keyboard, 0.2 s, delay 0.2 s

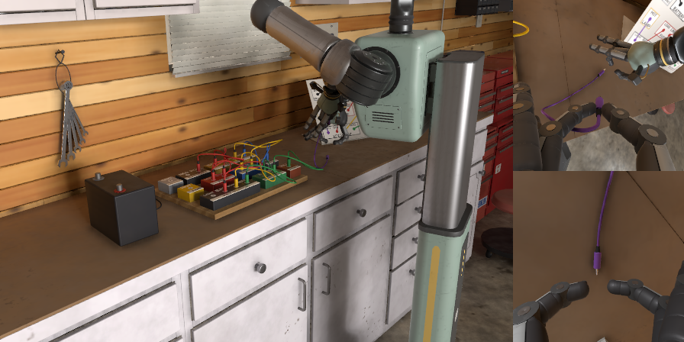R 286 597 2001, -21 98 -4, -98 -21 1, 20, tips 0 -20 129, 23 101 131, 0 18 130, -23 103 129. L 250 443 1806, 2 74 68, 78 -43 45, 5, tips 0 13 144, 23 -88 141, 0 -10 147, -23 -84 143. Base. Camera 658, -1 33 94, 100 2 0

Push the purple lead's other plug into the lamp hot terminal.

R> f1 w1 e1 l1 x1 L> x5
